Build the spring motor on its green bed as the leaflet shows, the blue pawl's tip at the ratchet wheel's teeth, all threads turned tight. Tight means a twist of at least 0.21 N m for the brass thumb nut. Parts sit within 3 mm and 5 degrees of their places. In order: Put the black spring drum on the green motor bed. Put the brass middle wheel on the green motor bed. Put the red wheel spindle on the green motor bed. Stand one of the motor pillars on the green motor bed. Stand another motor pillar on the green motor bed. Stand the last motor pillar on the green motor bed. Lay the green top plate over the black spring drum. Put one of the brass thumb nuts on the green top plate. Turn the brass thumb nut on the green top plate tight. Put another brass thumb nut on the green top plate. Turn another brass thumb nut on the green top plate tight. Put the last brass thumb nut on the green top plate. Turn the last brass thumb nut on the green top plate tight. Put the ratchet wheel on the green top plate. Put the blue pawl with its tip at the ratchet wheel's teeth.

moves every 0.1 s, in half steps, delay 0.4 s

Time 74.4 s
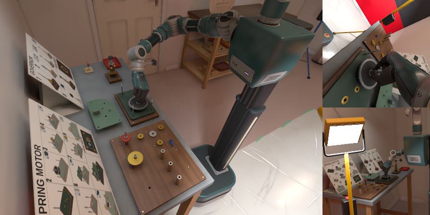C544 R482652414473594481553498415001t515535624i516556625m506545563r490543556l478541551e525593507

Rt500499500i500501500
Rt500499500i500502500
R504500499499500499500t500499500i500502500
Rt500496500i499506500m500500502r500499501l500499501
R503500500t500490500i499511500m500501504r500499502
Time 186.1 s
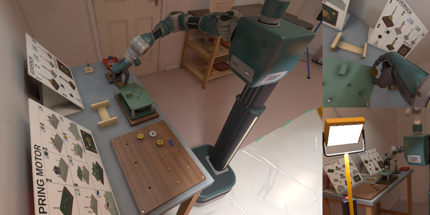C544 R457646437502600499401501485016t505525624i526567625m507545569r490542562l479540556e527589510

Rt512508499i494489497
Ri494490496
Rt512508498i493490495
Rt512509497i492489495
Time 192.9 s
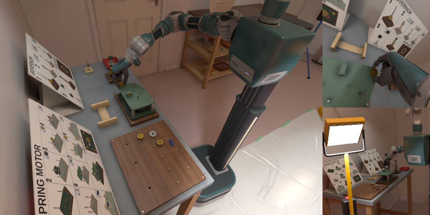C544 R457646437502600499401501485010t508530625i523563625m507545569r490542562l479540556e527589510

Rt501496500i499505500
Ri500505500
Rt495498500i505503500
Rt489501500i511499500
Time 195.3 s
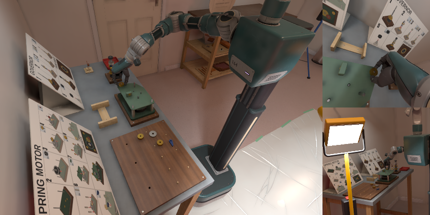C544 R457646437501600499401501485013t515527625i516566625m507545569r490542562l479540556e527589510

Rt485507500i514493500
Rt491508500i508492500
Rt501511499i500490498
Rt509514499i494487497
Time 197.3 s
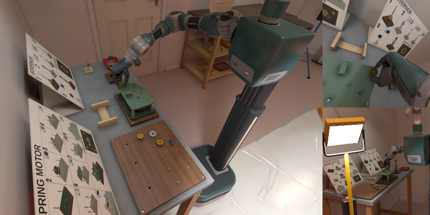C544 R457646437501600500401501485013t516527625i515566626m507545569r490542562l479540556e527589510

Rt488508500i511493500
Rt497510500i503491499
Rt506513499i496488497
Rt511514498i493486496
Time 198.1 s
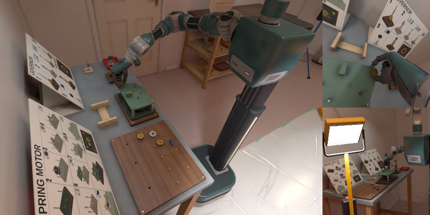C544 R457646437502600499401501485003t501535624i530560625m507545569r490542562l479540556e527589510

Rt513510497i493489495
Rt513511496i493488495
Rt513512496i494487495
Ri495487495
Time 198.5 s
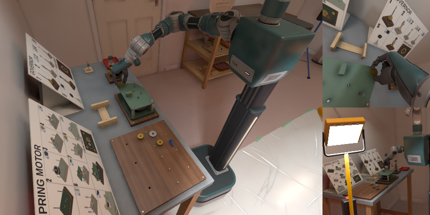C544 R457646437501600499401501485006t504533625i527561626m507545569r490542562l479540556e527589510

Rt510514496
Rt503499500i497501500
Rt502496499i499504500
Rt500495499i500505500
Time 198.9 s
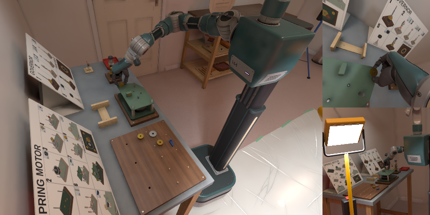C544 R457646437501600499401501485011t511529625i519564626m507545569r490542562l479540556e527589510

Rt497497500i504503500
Rt490500500i510500500
Rt485505500i514495500
Rt485508500i513493500
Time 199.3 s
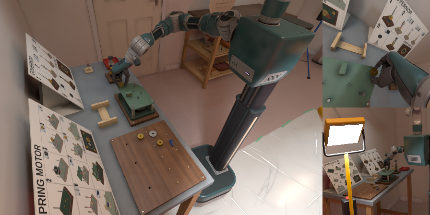C544 R457646437502600499401501485015t516526624i515567625m507545569r490542562l479540556e527589510

Rt493509500i506492499
Rt503512499i498489498
Rt510514498i493486496
Rt512509499i493488497
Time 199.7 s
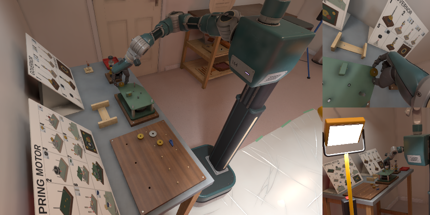C544 R457646437502600499401501485015t504526624i527567625m507545569r490542562l479540556e527589510

Rt512508499
Ri494489496
Rt512509498i494489495
Rt512509497i493489495
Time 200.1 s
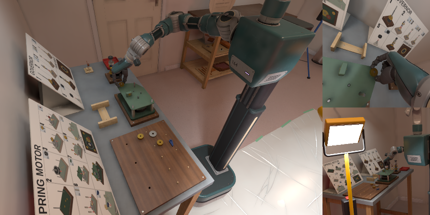C544 R457646437502600499401501485003t502535624i529560625m507545569r490542562l479540556e527589510

Rt513510496i493489495
Rt513511496i493488495
Rt512513496i494487495
hold
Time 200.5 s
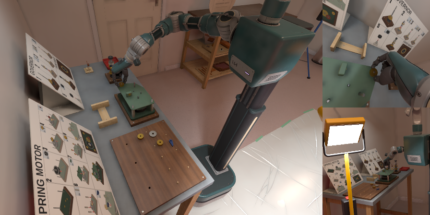C544 R457646437501600499401501485006t505532625i527562625m507545569r490542562l479540556e527589510

Rt504499500i496500500
Rt503497500i499503500
Rt502495500i499505500
Rt500497500i502503500
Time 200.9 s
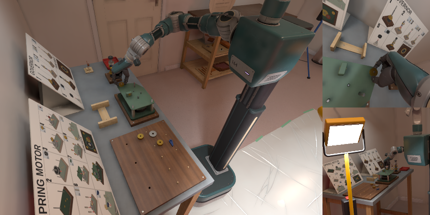C544 R457646437501600499401501485011t513528624i518564625m507545569r490542562l479540556e527589510

Rt493499500i507501500
Rt487503500i513497500
Rt484507500i514493500
Rt490508500i510492500
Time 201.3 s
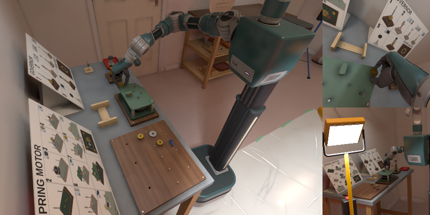C544 R457646437502600499401501485016t516525625i515568625m507545569r490542562l479540556e527589510

Rt499510499i502490498
Rt508513499i495487497
Rt511514498i492486496
Rt511508499i493489497
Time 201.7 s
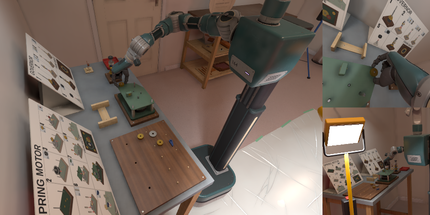C544 R457646437502600499401501485012t501527625i530565625m507545569r490542562l479540556e527589510

Ri493490496
Rt511508498
Rt512509497i493490495
Rt513511496i493489495
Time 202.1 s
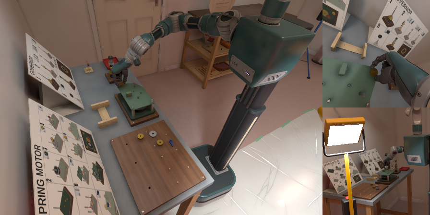C544 R457646437502600499401501485003t502534625i530559625m507545569r490542562l479540556e527589510

Rt513512496i493489495
Rt512513496i494488495
Ri495487496
Rt508515496
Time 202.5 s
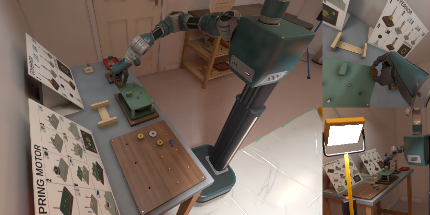C544 R457646437502600499401501485008t506531624i525562625m507545569r490542562l479540556e527589510

Rt502499500i497501500
Rt501496500i499504500
Rt500495500i501505500
Rt495497500i505503500
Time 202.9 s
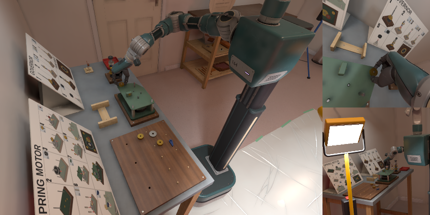C544 R457646437501600499401501485012t514528625i518564625m507545569r490542562l479540556e527589510

Rt489501500i511499500
Rt485506500i515494500
Rt487508499i513493499
Rt495509499i505491499
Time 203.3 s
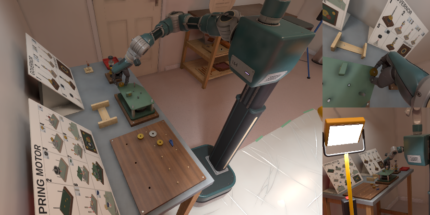C544 R457646437502600499401501485018t516524625i516569625m507545569r490542562l479540556e527589510

Rt504512499i496489498
Rt510514499i492486497
Rt512509500i493489497
Rt511508499
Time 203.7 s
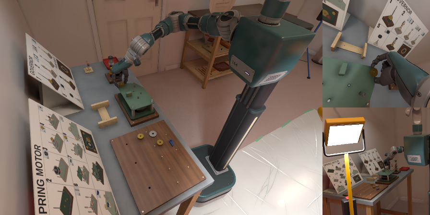C544 R457646437502600499401501485010t500529624i532563625m507545569r490542562l479540556e527589510

R503500500t512508498i494490496
Rt512509497i494490495
Rt513510497i493489495
Rt512511496i493489495
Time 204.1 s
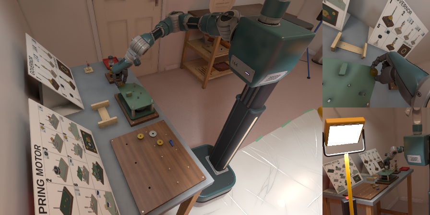C544 R457646437501600499401501485003t503534625i529560626m507545569r490542562l479540556e527589510

Rt512512496i493488495
Rt511514496i494487496
Rt510515496
Rt503500500i497501500
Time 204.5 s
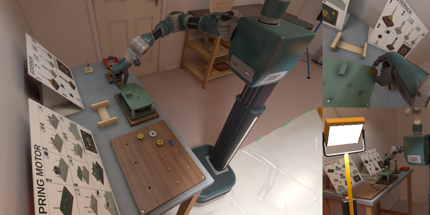C544 R457646437501600499401501485009t507530625i524563625m507545569r490542562l479540556e527589510

Rt501497500i499503500
Rt501495500i500505500
Rt498497499i503503499
Rt492499500i509501500
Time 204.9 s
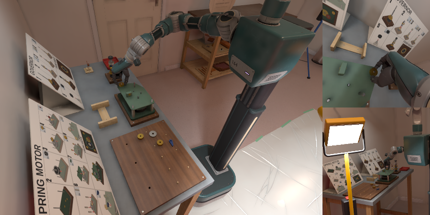C544 R457646437501600500401501485012t516528625i515565625m507545569r490542562l479540556e527589510

Rt485504500i513496500
Rt485507500i514493500
Rt491509499i508492499
Rt501511499i500490498
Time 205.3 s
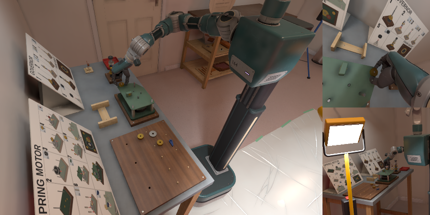C544 R457646437502600499401501485018t515524624i517569625m507545569r490542562l479540556e527589510

Rt509513499i494487497
Rt511513498i493486496
Rt511508499i493489497
Rt511508499
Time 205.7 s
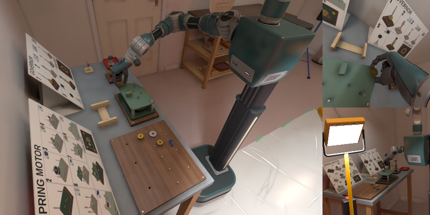C544 R457646437502600499401501485007t499531624i531562625m507545569r490542562l479540556e527589510

Rt512508498i493490496
Rt512509497i493489495
Rt513510497i493489495
Rt512512496i493488495
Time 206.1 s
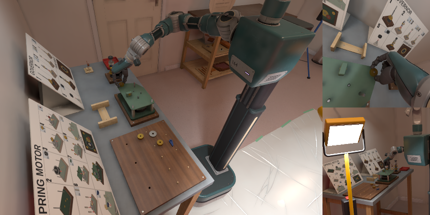C544 R457646437501600499401501485004t503534624i529560625m507545569r490542562l479540556e527589510

Rt512513496
Ri496487496
Rt509515496
Rt502498500i497502500
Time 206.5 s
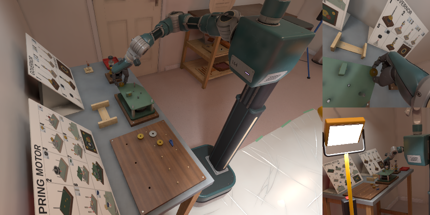C544 R457646437501600499401501485010t508529625i523563625m507545569r490542562l479540556e527589510

Rt501495500i499505500
Rt499495500i501505500
Rt494498500i506502500
Rt488502500i512498500
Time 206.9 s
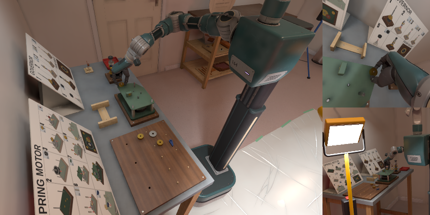C544 R457646437501600500401501485012t516528625i516565625m507545569r490542562l479540556e527589510

Rt484507500i514494500
Rt488508499i511492499
Rt497510499i503491499
Rt506513499i496488498
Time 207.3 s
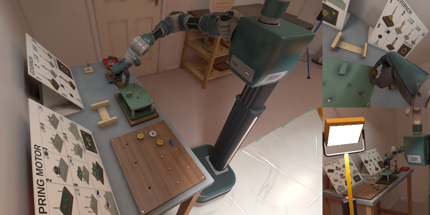C544 R457646437502600499401501485018t513523625i519569625m507545569r490542562l479540556e527589510

Rt511514498i493486496
Rt512508500i494489497
Rt511508499i493490496
Rt512508499
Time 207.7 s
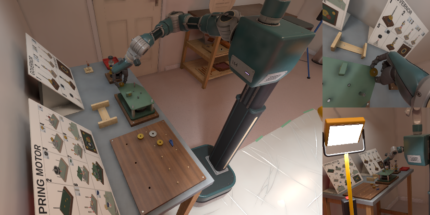C544 R457646437502600499401501485005t500533624i531560625m507545569r490542562l479540556e527589510

Rt512509497i493490495
Rt512510497i493489495
Rt512511496i493488495
Rt512512496i494488496
